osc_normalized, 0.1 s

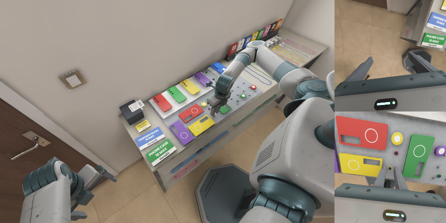R 397 -217 43, 1 0 -100, -34 -94 0, 26. L 541 482 253, 0 0 -100, 0 -100 0, 128. Base. Camera 270 375 866, 38 -43 -82, -81 -59 -6

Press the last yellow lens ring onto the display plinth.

[0.000, 0.000, 0.000, 0.000, 0.000, 0.000, 0.60, 0.000, 0.000, 0.000, 0.000, 0.000, 0.000, -1.00, 0.000, 0.000, 0.000]
